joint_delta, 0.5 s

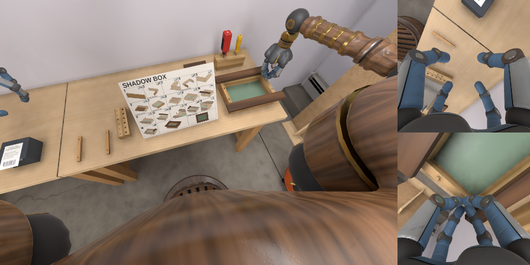R joints 76 83 -98 93 83 -83 17, 634 -577 99, 0 0 -100, 100 2 0, 7, tips 0 -15 178, 13 -3 178, 4 12 177, -13 3 178. L joints 81 99 -86 101 99 -92 -78, 596 559 305, 0 0 -100, 16 99 0, 85, tips 0 53 179, 53 0 179, 1 -52 178, -52 0 178. Torso joints 321. Base. Camera 95 -16 743, 41 -11 -91, -26 -97 0

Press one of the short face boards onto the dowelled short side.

R501520515508521486503510t500497501i504502500m497507501r495497501 L500499499500499501500500t500500500i500500500m501500500r500500500 T501 B500500500
